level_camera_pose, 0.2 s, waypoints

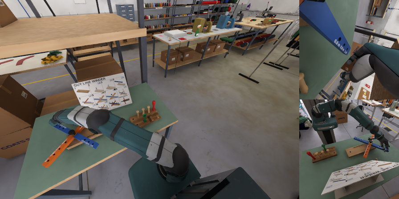R -664 645 417, -34 57 75, -83 19 -52, 16, tips 15 25 125, 15 69 125, 6 44 74. Base. Head -25 47. Camera 753, 0 73 69, 100 0 0
R334661354466557575417519448016t500500500i500500500m500500500 B500500500 E500500

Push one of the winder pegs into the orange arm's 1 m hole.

R345662358467557575416519449017t500501500m500500499 E501500
